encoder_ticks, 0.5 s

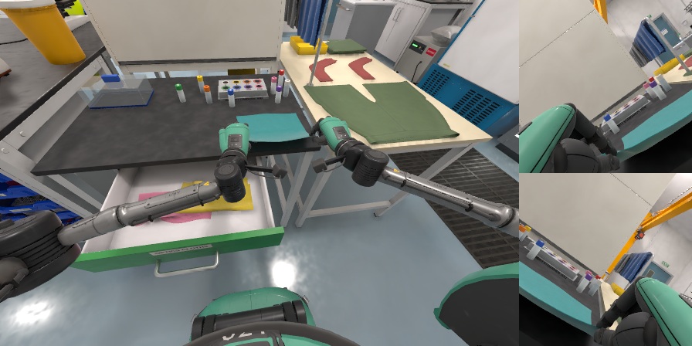R joints 24 72 -37 125 -17 -39 88, 562 -248 893, 65 8 -75, 75 4 66, 0, tips 15 42 125, 16 54 126, 6 45 63, -10 43 56, -22 42 51. L joints 60 27 -79 112 -22 -75 83, 562 -28 893, 67 -9 -74, -74 6 -67, 0, tips 17 -40 126, 20 -53 126, 6 -45 63, -10 -43 56, -22 -42 51. Torso joints 207. Base. Head -8 42. Camera 154 -12 1249, 61 -10 -78, -14 -99 2
2325,2863,1622,3469,1857,1602,3054,0,15,42,125,16,54,126,6,45,63,-10,43,56,-22,42,51,2735,2360,1154,3325,1794,1199,2996,0,17,-40,126,20,-53,126,6,-45,63,-10,-43,56,-22,-42,51,207,0,0,2048,1958,2526

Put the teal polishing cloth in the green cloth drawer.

2407,2899,1616,3501,2049,1572,2946,0,17,58,119,20,34,119,6,45,63,-10,43,56,-21,42,51,2777,2356,1192,3357,1904,1160,2937,0,16,-60,119,19,-34,118,6,-45,63,-11,-43,56,-22,-42,51,207,0,0,2048,1958,2526
